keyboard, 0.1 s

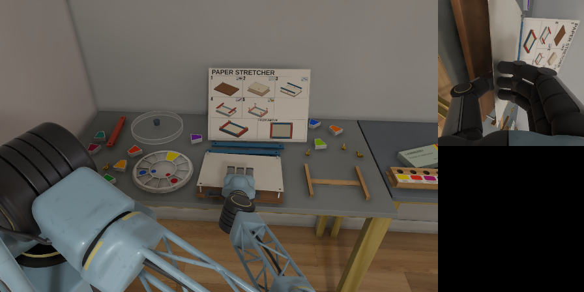R 68 785 814, 9 40 91, 4 -92 40, 0, tips 0 -34 177, 30 -15 154, 0 -17 154, -30 -16 154. Base. Camera 864, 0 62 78, 100 0 0

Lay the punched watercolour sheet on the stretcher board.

> f3
